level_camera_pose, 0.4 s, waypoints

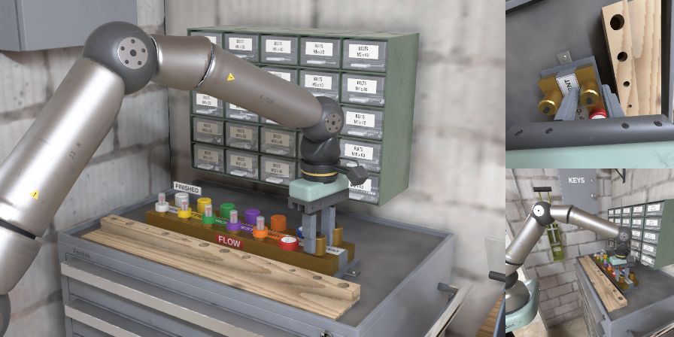R 116 440 1037, 1 100 0, -71 1 -70, 37. Camera 493, 0 28 96, 100 0 0
R529610509501600500429501430037

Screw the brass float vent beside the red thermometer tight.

R529610509501600500509500400037
